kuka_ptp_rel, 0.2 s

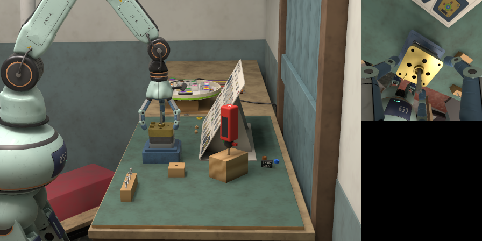R joints -8 22 117 -3 35 100, 420 53 137, 0 -2 -100, 0 -100 2, 102, tips 0 -60 146, 51 30 147, -50 30 147. Torso joints 306. Base. Camera 614 -1718 693, -7 95 -29, 100 6 -2

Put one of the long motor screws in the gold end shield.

PTP_REL {A1 -0.11, A2 -3.32, A3 -0.96, A4 0.27, A5 4.29, A6 -0.24}
GRIP(102.3)
SET_middle({middle_x 0.4, middle_y -1.1, middle_z 0.1})
